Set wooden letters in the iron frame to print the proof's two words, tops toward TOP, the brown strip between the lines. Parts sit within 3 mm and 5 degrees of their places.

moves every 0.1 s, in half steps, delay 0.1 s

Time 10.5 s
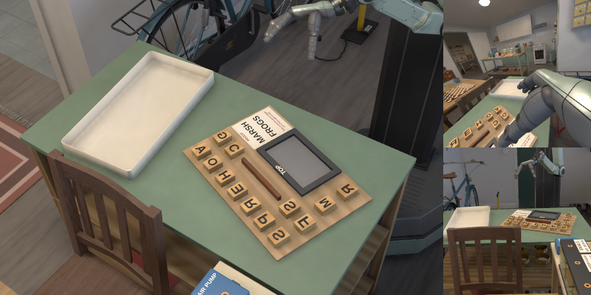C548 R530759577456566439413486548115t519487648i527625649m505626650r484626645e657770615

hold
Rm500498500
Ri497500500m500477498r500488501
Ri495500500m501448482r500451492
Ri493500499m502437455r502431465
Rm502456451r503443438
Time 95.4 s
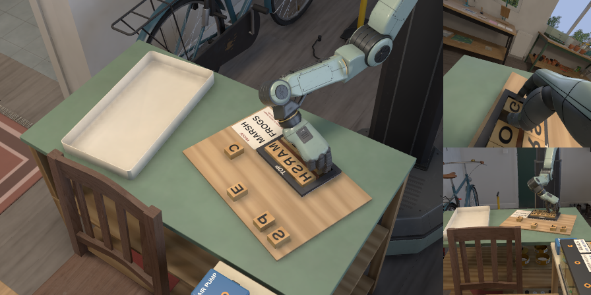C548 R548820518519598510554498416022t520528649i520584650m508554576r486551568e589765582

Rt500497500i499503500m500498508r500498507
Rt500499500m500498509r500497508
R501500498502500501500m500500507r500499506
R502496497512500507500m500500503r500499505
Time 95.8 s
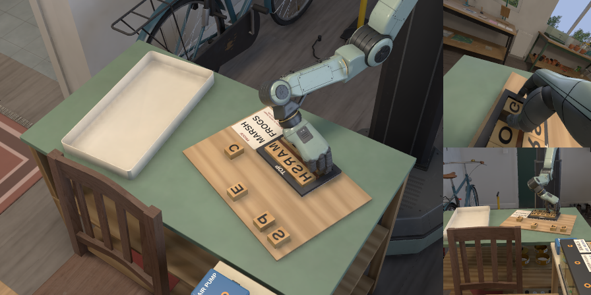C548 R548820518518598510554499416025t519525649i519587650m508552585r486549576e589765582

R505492496524500518500m500500503
R506490494529500521500m500500503r500500502
R506492494529500518500
R497500505517500511500
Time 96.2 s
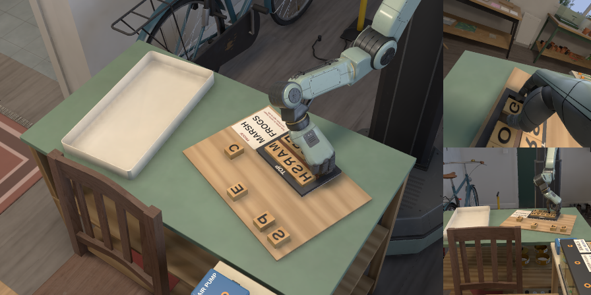C548 R548818518505595530552523418025t519525649i519587650m508552589r486548579e592765577

R489508517
R484508525
R484502525500500500500
R489500517
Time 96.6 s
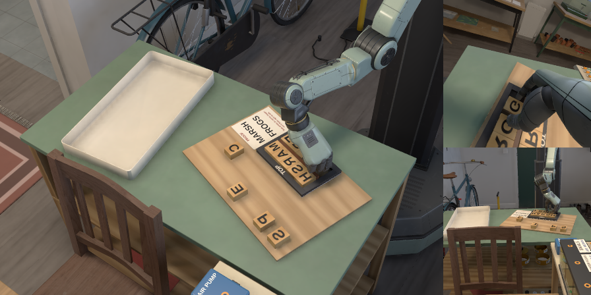C548 R545819523504595532552525418025t519525649i519587651m508552589r486548579e591765578

R496500507
hold
hold
R503474492i500499499
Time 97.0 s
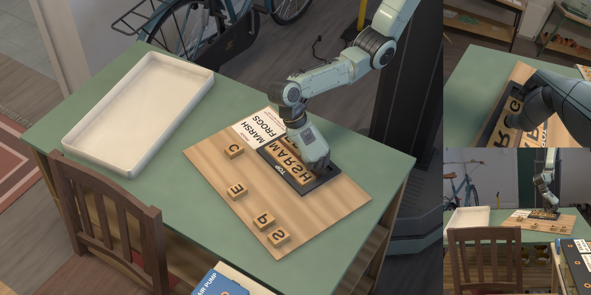C548 R545819524504595532552525418025t519525649i519587651m508552589r486548579e591765579

R504450482497506501500i500500499
R490456463489524503500t500496500i500504500
R473474448479542503500t500493500i500508500
R464490440474552500500t500493500
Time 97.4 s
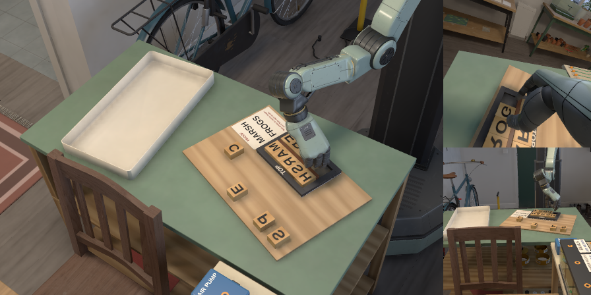C548 R542811516507597523537519409031t519522649i519591650m508552589r486548579e591765578

R463504439472554499500
R464510440476554497500
R465508438475554494500
R464504437476554492500
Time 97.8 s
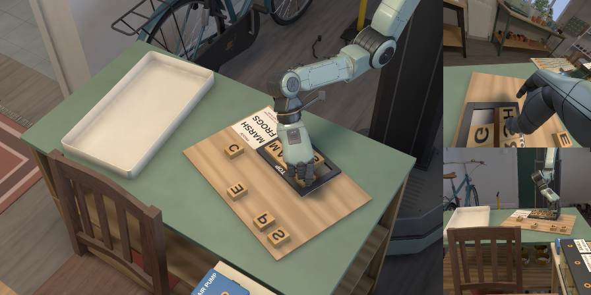C548 R535812501515599500497501400036t519518649i519595650m508552589r486548579e592766580

R464500440479556489500
R465498438479556485500
R465500438478554482500
R465500438481552481500
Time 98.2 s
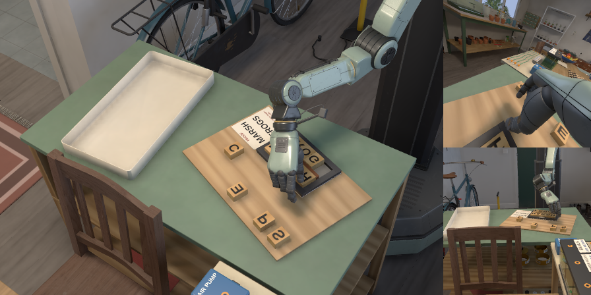C548 R527811486523595478456490411037t519518649i519595650m508552589r486548579e592766579

R465502438483552478500
R465506436484552473500
R465510438485550472500
R470510446487542475500
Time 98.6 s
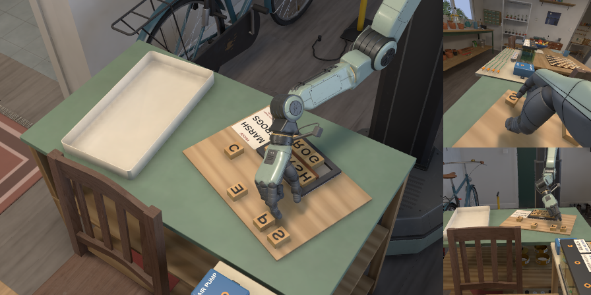C548 R520812472529586458425493435037t519518649i519595650m508552589r486548579e589762573

R476510459489532479500
R488508478495520490500
R497504493499508497500
hold
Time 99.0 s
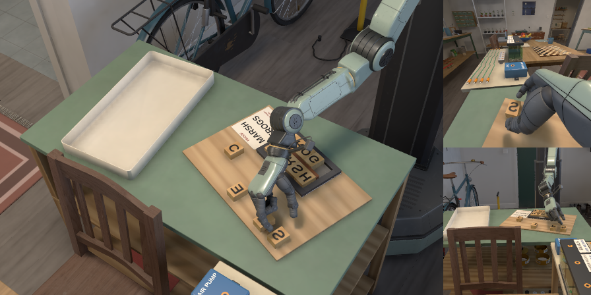C548 R517813466530581450415499447037t519518649i519595650m508552589r486548579e588759570

hold
R490516482
R482532468499498502500
R485536474
